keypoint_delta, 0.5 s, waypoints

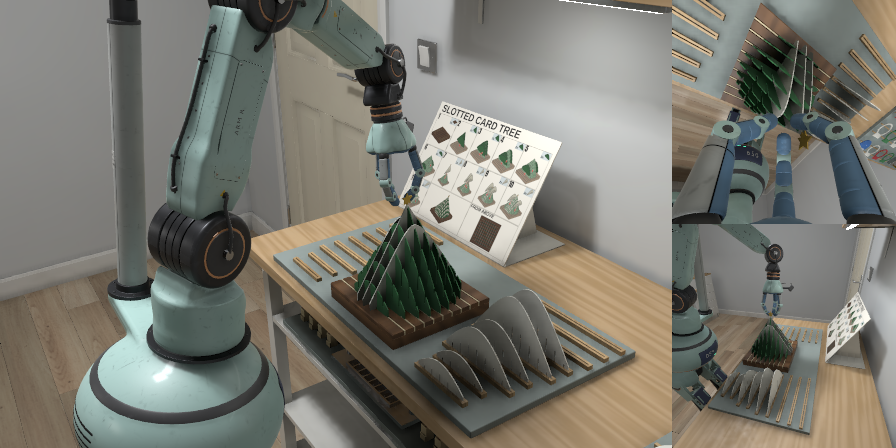R 94 551 1262, 11 98 -17, 54 -21 -82, 18, tips 0 -17 147, 14 9 146, -15 8 146. Base. Camera 797, -2 43 90, 100 5 0

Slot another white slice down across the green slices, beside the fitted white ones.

R517397469491501512517503522t500500500i501500500m499500500 B500500500
